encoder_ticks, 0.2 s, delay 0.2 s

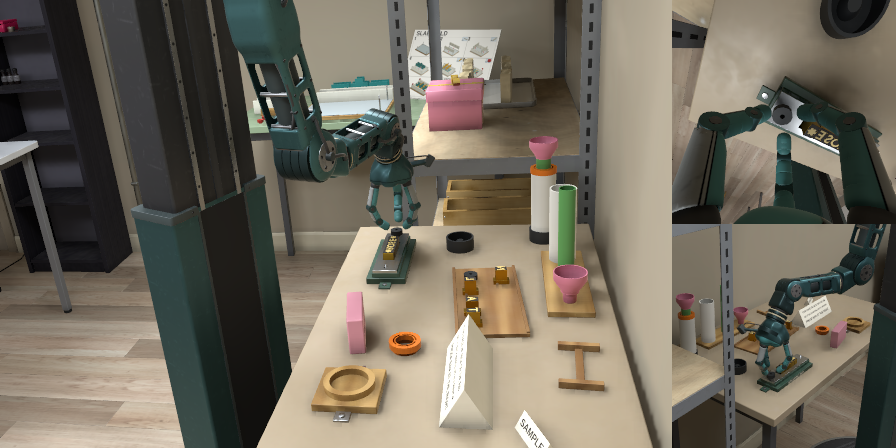R joints -95 8 85 13 -55 156, 25 412 66, 3 1 -100, 42 -91 0, 34, tips 0 -25 152, 22 13 152, -22 13 152. Torso joints 816. Base. Camera 850 -805 647, -59 72 -36, 79 60 -10
962,2139,3015,2199,1424,3826,34,0,-25,152,22,13,152,-22,13,152,816,0,0,2048

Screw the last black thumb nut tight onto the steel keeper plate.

976,2124,3066,2268,1308,3395,37,0,-27,152,23,13,152,-23,13,152,816,0,0,2048
